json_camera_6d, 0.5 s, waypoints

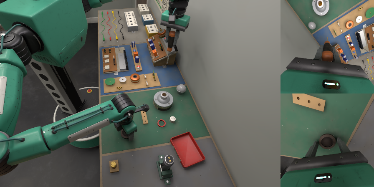R -63 175 720, -1 63 78, 56 65 -51, 68. L 146 -248 737, -1 61 79, -86 -41 31, 29. Base. Camera 1497, 0 -62 -78
{"right": {"position": [-0.063, 0.175, 0.720], "rotation": [0.826, -0.433, 0.361, 0.564, 0.648, -0.513], "gripper": 0.068}, "left": {"position": [0.146, -0.248, 0.737], "rotation": [-0.512, 0.676, -0.530, -0.859, -0.408, 0.309], "gripper": 0.029}, "base": [0.000, 0.000, 0.000]}

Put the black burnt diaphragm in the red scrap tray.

{"right": {"position": [-0.063, 0.176, 0.721], "rotation": [0.826, -0.433, 0.360, 0.563, 0.649, -0.512], "gripper": 0.066}, "left": {"position": [0.146, -0.248, 0.736], "rotation": [-0.512, 0.676, -0.531, -0.859, -0.408, 0.310], "gripper": 0.000}, "base": [0.000, 0.000, 0.000]}
